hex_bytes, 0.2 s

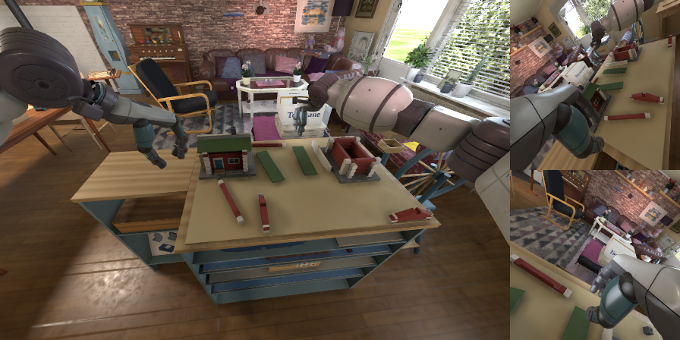R 214 424 765, -1 100 0, -5 -1 100, 31, tips 21 32 153, 30 83 155, 5 84 155. L -224 283 366, 0 100 0, -57 0 -83, 31, tips 21 -32 153, 30 -83 155, 6 -83 155. Base. Head -6 42. Camera 1415, 0 67 74, 100 0 0

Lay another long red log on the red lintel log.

A4C8908818107E7820BDD800800800800800800800800800800800800800800800BDF800800800800800800800800800800800800800800
